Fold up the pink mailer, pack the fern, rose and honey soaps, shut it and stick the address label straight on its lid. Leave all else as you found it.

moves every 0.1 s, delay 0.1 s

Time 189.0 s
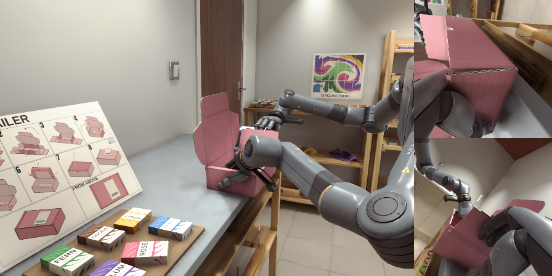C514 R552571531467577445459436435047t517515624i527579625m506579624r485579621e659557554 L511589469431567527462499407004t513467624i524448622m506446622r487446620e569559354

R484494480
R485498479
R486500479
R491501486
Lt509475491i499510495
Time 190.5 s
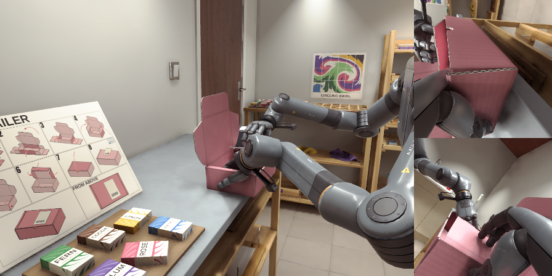C514 R542574513469580449457440432049t517515624i527582625m506579624r485579621e651558553 L511589469431567527462499407004t514468624i524448621m506446622r487446620e569559354

R497505498512500493500
R498505498512500493500i500498500
R498505498511500493500
Rm500500501
R499502500502500498500
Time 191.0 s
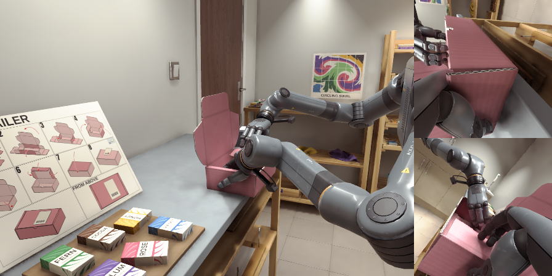C514 R541576513479592467451461422048t517515624i526579625m506579624r485579621e647551556 L511589469431567527462499407004t514468624i524448621m506446622r487446620e569559354

hold
Lt509476492
R499503499501500499500t500503500i500497500r500497500
R498506498505500496500i500498500m500499500r500495500
R498508498510500493500t500507499i500497499m500498499
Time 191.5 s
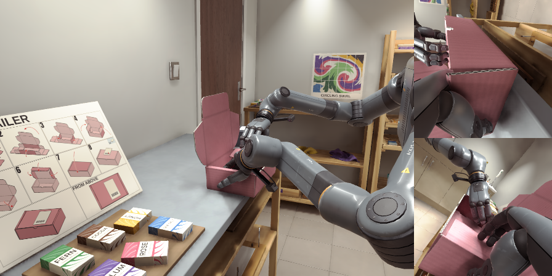C514 R541576513481593469450464421046t517516624i526578625m506579625r485577621e646550557 L511588469431567527462499407004t514468624i524448621m506446622r487446620e569559354

R498507499512500493500
R498506499511500493500
R498505499510500493500
R499506500510500493500
R499506500510500493500
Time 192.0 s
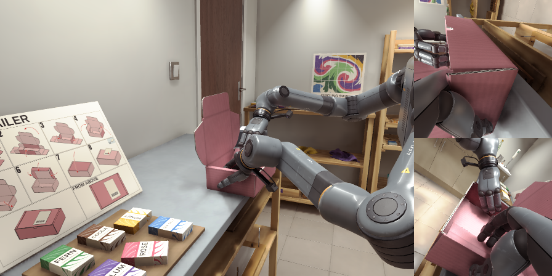C514 R541579513493599489447487416038t517522623i526576624m506578624r485575621e640545558 L511588469431567527462499407004t514468624i524448621m506446622r487446620e569559354

R499506501509500494500t500503500i500497500m500497500
R499505501507500495500
R498505500506499496500
R496507501507498499500
R492508502508497502500r500499500
